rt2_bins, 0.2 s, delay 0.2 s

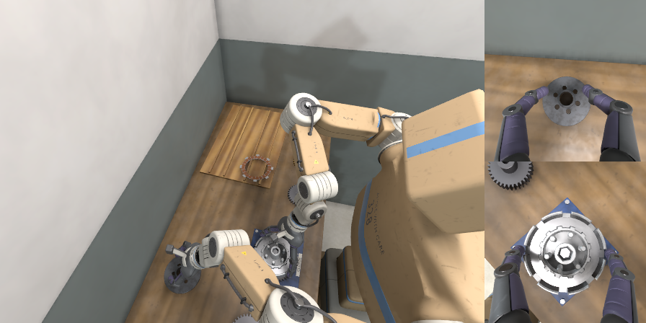R 341 13 62, 32 27 -91, 64 -77 -1, 126, tips 0 -75 146, 0 74 147. L 640 105 86, 64 1 -77, 2 -100 0, 54, tips 0 36 146, 0 -35 147. Base. Camera 360 302 896, 14 -60 -79, -99 -16 -5

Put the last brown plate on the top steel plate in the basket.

0 132 113 148 128 128 120 0 128 128 128 128 128 128 128 128 128 128 128 128 146 128 128 128 128 128 128 128 128 128
